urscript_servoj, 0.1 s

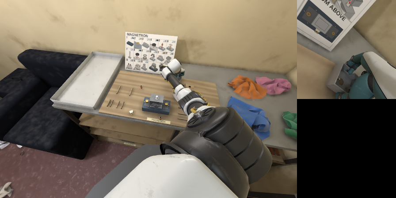R joints 23 39 53 0 -65 49, 416 -675 30, -18 -8 -98, 42 -91 0, 49, tips 15 14 124, 24 78 125, 7 78 125, -10 40 64, -21 40 58. Torso joints 442. Base. Head -41 53. Camera 48 -55 677, 45 -39 -80, -65 -76 0
servoj([0.4039, 0.6800, 0.9312, 0.0037, -1.1379, 0.8620])
rq_move(124)
set_thumb([0.015, 0.014, 0.124])
set_index([0.024, 0.078, 0.125])
set_middle([0.007, 0.078, 0.125])
set_ring([-0.010, 0.040, 0.064])
set_little([-0.021, 0.040, 0.058])
set_torso([0.442])
set_base([0.000, 0.000, 0.0000])
set_head([-0.7102, 0.9264])

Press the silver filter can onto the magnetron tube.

servoj([0.3946, 0.6893, 0.9588, 0.0147, -1.1582, 0.8616])
rq_move(164)
set_thumb([0.016, 0.035, 0.120])
set_index([0.023, 0.066, 0.123])
set_middle([0.006, 0.067, 0.122])
set_ring([-0.010, 0.040, 0.061])
set_little([-0.020, 0.039, 0.056])
set_head([-0.7091, 0.9260])
